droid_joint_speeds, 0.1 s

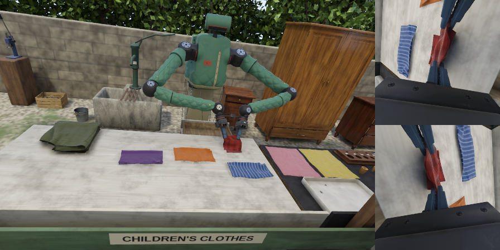R joints 63 32 -91 112 26 -65 -4, 736 45 873, 59 27 -76, 79 0 61, 4. L joints 59 51 -85 117 30 -56 -15, 737 140 872, 59 -26 -77, -79 0 -61, 3. Torso joints 764. Base. Camera 1838 -406 1565, -86 14 -48, 9 99 12

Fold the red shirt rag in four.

[-0.16, 0.02, -0.12, 0.12, -0.53, -0.07, 0.20, 1.00, -0.24, 0.05, -0.01, 0.12, -0.57, 0.05, 0.21, 1.00, -0.002, 0.000, 0.000, 0.00]
